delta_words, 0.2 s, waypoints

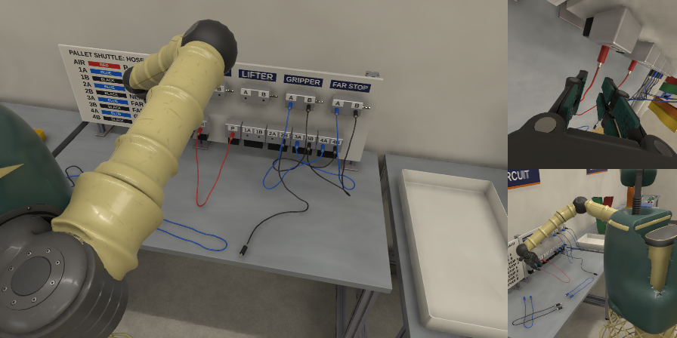R -210 733 1044, 60 80 -5, 79 -60 -13, 28. Base. Camera 1665, 2 65 76, 100 -3 0

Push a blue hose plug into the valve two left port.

R left 28 down 5 near 76 ccw 21 tipleft 10 B500500500
